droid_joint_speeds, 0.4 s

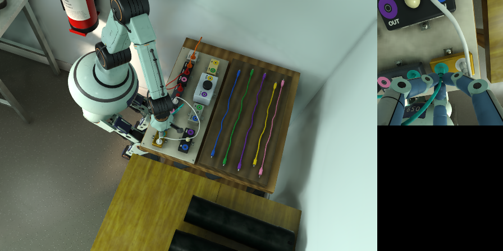R joints 39 4 129 15 40 84, 256 -203 859, 1 5 -100, -71 -70 -4, 4, tips 0 -10 146, 10 7 147, -8 4 146. Torso joints 158. Base. Camera 456 -778 2196, -7 43 -90, 95 31 8

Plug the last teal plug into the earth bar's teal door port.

[-0.07, -0.03, 0.04, -0.15, -0.10, 0.18, 0.98, 0.000, 0.000, 0.000, -0.002, -0.003, -0.001, 0.000, 0.000, 0.000, 0.000, 0.000, 0.000, 0.000]
